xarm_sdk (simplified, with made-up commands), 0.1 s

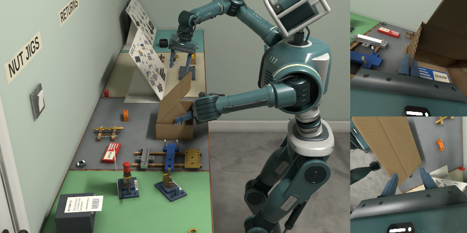R 502 -121 266, 17 7 -98, 98 -10 16, 58. L 488 45 97, 95 11 -31, 12 -99 3, 2. Base. Camera 265 1689 985, 13 -88 -47, -99 -13 -2
right.set_servo_cartesian([501.9, -120.5, 265.6, 170.5, -5.0, 85.3])
right.set_gripper_position(447)
left.set_servo_cartesian([488.4, 45.1, 97.0, 173.9, -72.1, 12.9])
left.set_gripper_position(19)
base.move(0.0, 0.0, 0.0)

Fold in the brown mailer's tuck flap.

right.set_servo_cartesian([505.1, -88.9, 259.7, 173.0, -1.0, 92.2])
left.set_servo_cartesian([488.4, 44.2, 95.2, 174.5, -71.5, 12.0])
left.set_gripper_position(24)
base.move(-0.1, 0.0, 0.0)
